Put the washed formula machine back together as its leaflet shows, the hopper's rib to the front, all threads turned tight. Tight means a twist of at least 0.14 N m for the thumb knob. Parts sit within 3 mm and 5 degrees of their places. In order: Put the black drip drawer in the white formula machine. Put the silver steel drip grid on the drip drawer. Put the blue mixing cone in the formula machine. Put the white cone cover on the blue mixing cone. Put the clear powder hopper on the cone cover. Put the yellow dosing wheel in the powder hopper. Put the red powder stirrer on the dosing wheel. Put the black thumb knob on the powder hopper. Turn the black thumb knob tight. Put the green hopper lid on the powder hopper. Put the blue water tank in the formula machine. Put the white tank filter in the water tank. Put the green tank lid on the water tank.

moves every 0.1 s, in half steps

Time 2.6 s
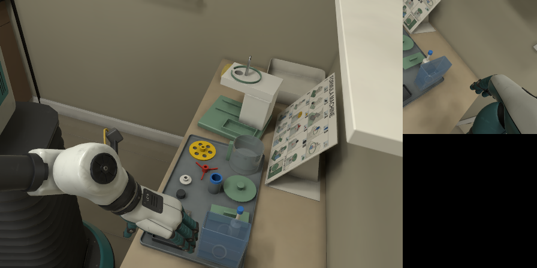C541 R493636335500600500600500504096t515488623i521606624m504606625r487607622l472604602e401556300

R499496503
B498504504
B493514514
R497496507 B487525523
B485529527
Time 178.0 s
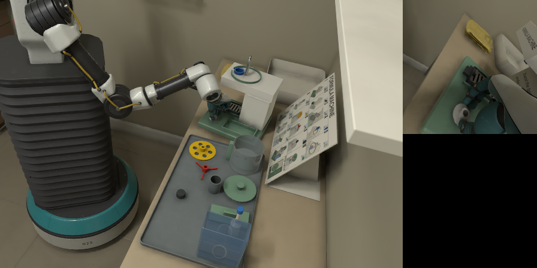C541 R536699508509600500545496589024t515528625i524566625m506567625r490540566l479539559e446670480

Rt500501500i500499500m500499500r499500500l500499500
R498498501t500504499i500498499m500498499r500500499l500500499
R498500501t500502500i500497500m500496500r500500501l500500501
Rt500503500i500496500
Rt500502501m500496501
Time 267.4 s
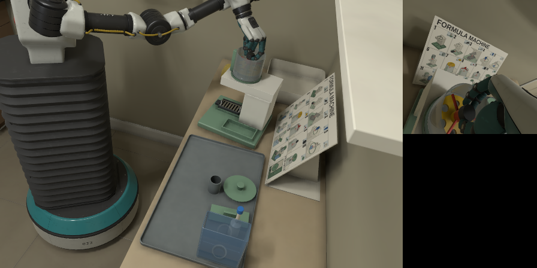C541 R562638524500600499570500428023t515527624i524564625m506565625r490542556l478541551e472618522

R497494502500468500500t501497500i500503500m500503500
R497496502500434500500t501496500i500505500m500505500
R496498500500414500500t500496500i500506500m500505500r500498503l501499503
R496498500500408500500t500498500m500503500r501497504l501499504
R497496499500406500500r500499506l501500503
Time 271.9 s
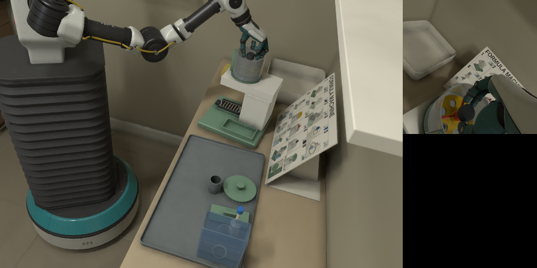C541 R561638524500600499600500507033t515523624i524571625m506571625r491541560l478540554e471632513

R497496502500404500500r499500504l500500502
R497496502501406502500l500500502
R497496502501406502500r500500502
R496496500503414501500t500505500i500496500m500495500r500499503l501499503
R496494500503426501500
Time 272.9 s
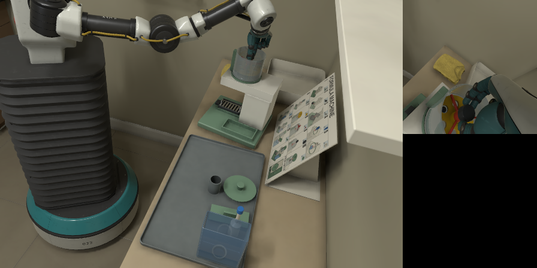C541 R561638524500600499534501594026t515524625i524565625m506566625r490540566l479539560e481614499

R496498500500562500500t501515497i499496499m500493498r500500497l500500497
R497498502500574500500t501512497m500494498l501500497
R497496502500578500500t502512497i499495499m500493498r500500497l501500497
R497496502499580498500t502513496i499494498m499492497r500500497l501501497
R497496502499580498500t502515496i499493498m499491497
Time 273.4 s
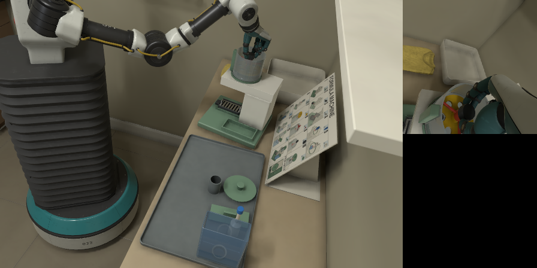C541 R561638524500600500584500554023t515527624i524566625m507566625r490540562l479539555e475630505

R497496502499580498500t502516496m499490497r500500497l500500498
R498496501500580500500r500501497l500500498
R499496503498580501500l500500498
R498496504498580501500m500491496r500501498l500501498
R497496502497580499500
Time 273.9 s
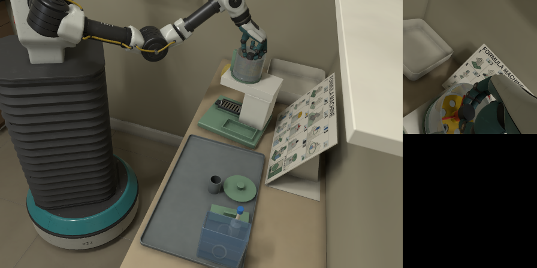C541 R561638524500600500599500484023t515527624i524565625m506565625r490541558l479540552e470631516

R498496501497580499500t502517495r500501498l500501499
R498496501498580501500
R497496502499576498500t502514497i499495499m500493498
R498496501499550498500t501505499i500498499m500497499r500500501
R498496501500514500500t500499500i500501500m500501500r500499501
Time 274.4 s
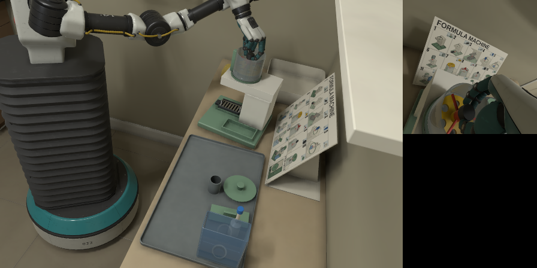C541 R561638524500600499570499428024t514527624i524565625m506565625r490542557l478541551e472619522

R497496502500468500500t500497500i500503500m500503500
R497496502500434500500t500496500i500505500m500504500
R496498500498414501500
R497496499500408500500m500503500r500500501l500499501
R497496502500406500500t501499500r500500504
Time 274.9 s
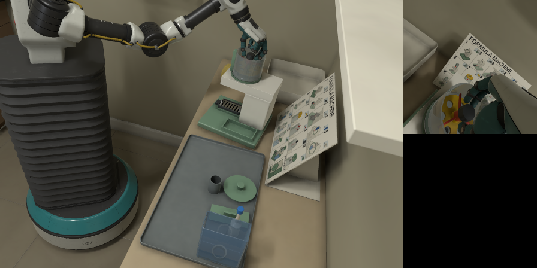C541 R561638524500600499597500476033t514522624i524570625m506570625r490541558l478541552e470630517

R497496502500406500500t501500500l500499505
R497496502500406500500r499501505
R496496500501406502500
R496496500501406502500i500501501r500500503l500500502
R496496500501406502500
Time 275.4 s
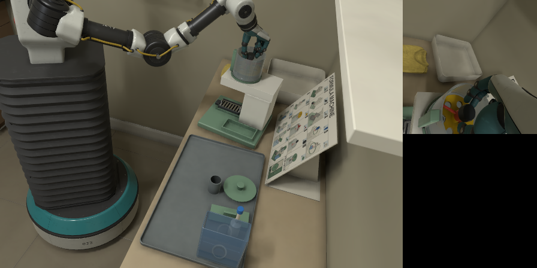C541 R561638524500600499581501558034t515522624i524571625m506571626r490541564l478540557e475630505

R497496502503416501500r500500502l501500502
R497494502503430501500r500499501
R496496500501440502500r500499501
R496496500500454500500l500500501
R496496500500476500500
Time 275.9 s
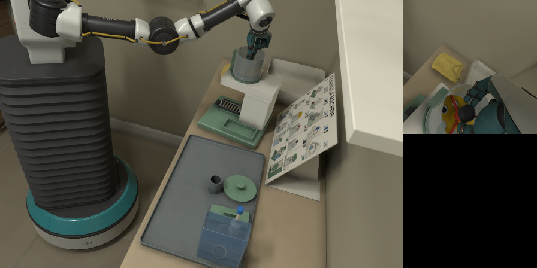C541 R561638524500600499533501594034t515522624i524572626m506571626r490540566l479539559e481613498

hold
hold
R497496499502502499500t500505500i500493500m500495500
R497496499500504500500
R497496502500508500500t500505500i500493499m500494500
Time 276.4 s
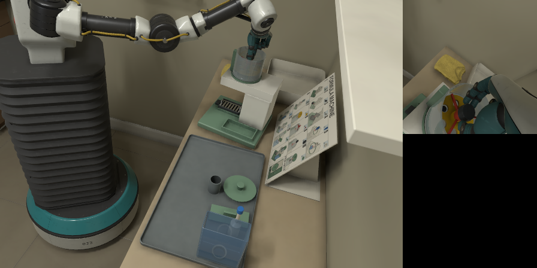C541 R561638524500600500531501595027t515525624i524567626m506567626r490540566l478539559e481612498

R495496503500512500500t500504500i500497499m500497500
R496496500500532500500t500504499i499496499m500498499
R496496500500554500500t501511497i499494499m500496498r500501498l500500498
R497496502499568498500t502517495i498490497m500492496r500500497
R497496502499574498500t503517495r500500497l501500497
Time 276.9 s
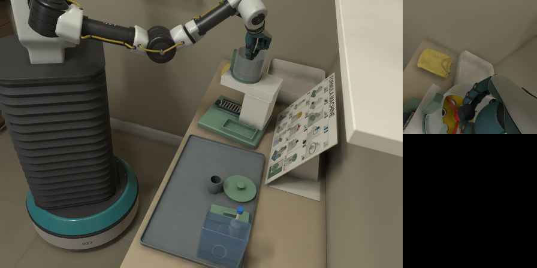C541 R561638524500600500562500578023t514528624i524565626m507566625r490540564l478539558e478625501

R497496502500578500500t503517495i498489497m499491497r500500497
R498496501500580500500r500500497l501501498
R498496501499580498500r500500497l501501498
R498496501497580499500r500500497l500500498
R498496501498580501500t503517495l500500498
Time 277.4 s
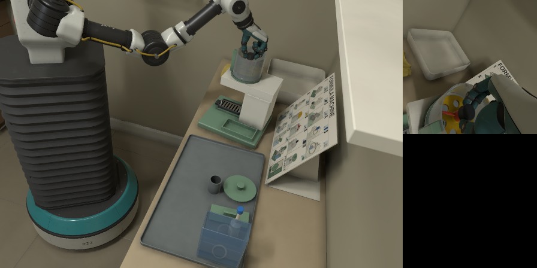C541 R561638524500600500598500517022t514528624i524564626m506565625r490540560l479540554e472633511

R498496501498580501500m500493497r500501497l500500498
R498494501497580499500
R498494501499580498500l500501498
R498496501499580498500
R498494501499578498500t504517495i499491497r499501499
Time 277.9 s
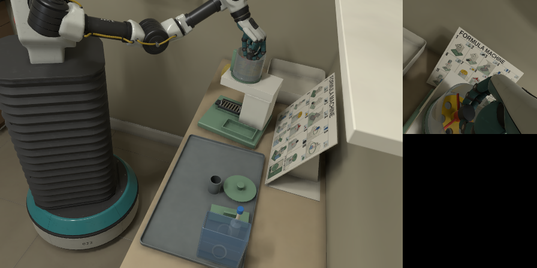C541 R562638524500600500585500447022t514527624i524564626m506564625r490541557l478541551e471625520

R497494499499558498500t502508498i499496499m500497499r500501500
R496494500500524500500t501500500i500501500m500501500r500500501l500499501
R497494502500482500500t500498500i500503500m500503500r500499501
R497496502500442500500t500496500i500504500m500504500
R496498500500430500500t500495500i500507500m500505500r500500502l500500502
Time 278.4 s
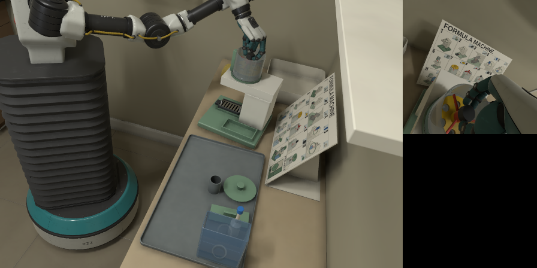C541 R562638524500600500581500442028t514524624i524566626m506567625r490541558l478540552e471624521

R496496500500444500500t501496500i500505500m500504500r500500504
R498496501500460500500t501499500l501499505
R498498504500468500500t501501500l501500503
R497498502500470500500r500500502l500500503
R496496500500470500500r500500502l500500502
